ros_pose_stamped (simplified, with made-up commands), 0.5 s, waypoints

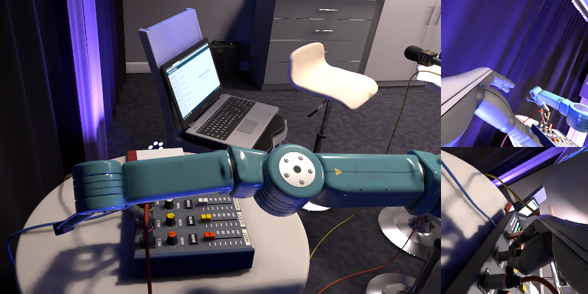R 577 -462 1004, -41 -8 -91, -16 -98 15, 2, tips 8 36 122, 15 61 127, 7 45 62. L 407 76 1128, 0 -99 -13, -91 6 -41, 96, tips 15 12 123, 21 -106 124, 4 -106 125. Camera 688 124 1533, -34 -77 -54, -93 36 8
right_pose: {position: {x: 0.5769, y: -0.4619, z: 1.0040}, orientation: {x: 0.973, y: -0.093, z: -0.205, w: 0.059}}
right_gripper: {position: 0.0017}
right_thumb: {thumb_x: 0.0083, thumb_y: 0.0364, thumb_z: 0.1220}
right_index: {index_x: 0.0151, index_y: 0.0611, index_z: 0.1273}
right_middle: {middle_x: 0.0066, middle_y: 0.0451, middle_z: 0.0622}
left_pose: {position: {x: 0.4069, y: 0.0762, z: 1.1285}, orientation: {x: 0.407, y: -0.632, z: 0.552, w: 0.359}}
left_gripper: {position: 0.0960}
left_thumb: {thumb_x: 0.0151, thumb_y: 0.0119, thumb_z: 0.1231}
left_index: {index_x: 0.0212, index_y: -0.1056, index_z: 0.1243}
left_middle: {middle_x: 0.0041, middle_y: -0.1061, middle_z: 0.1253}

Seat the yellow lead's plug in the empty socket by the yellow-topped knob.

right_pose: {position: {x: 0.5798, y: -0.4596, z: 0.9837}, orientation: {x: 0.973, y: -0.089, z: -0.207, w: 0.054}}
right_gripper: {position: 0.0000}
right_thumb: {thumb_x: 0.0181, thumb_y: 0.0649, thumb_z: 0.1092}
right_index: {index_x: 0.0232, index_y: 0.0199, index_z: 0.1062}
right_middle: {middle_x: 0.0066, middle_y: 0.0452, middle_z: 0.0622}
left_pose: {position: {x: 0.4089, y: 0.0749, z: 1.1279}, orientation: {x: 0.408, y: -0.632, z: 0.552, w: 0.360}}
